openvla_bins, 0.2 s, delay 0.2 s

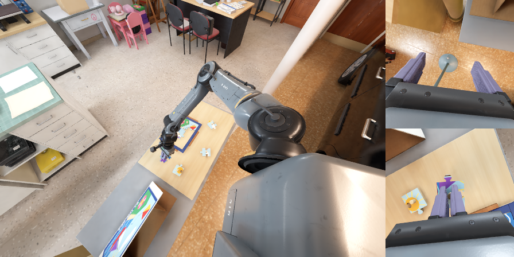R -182 179 833, -29 68 68, -69 -64 35, 10. L -204 720 393, -26 51 82, 52 -65 56, 94. Base. Head -73 61. Camera 902, 0 -48 -88

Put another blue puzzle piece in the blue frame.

130 122 131 128 142 154 4 128 128 128 128 128 128 255 128 128 128 128 128
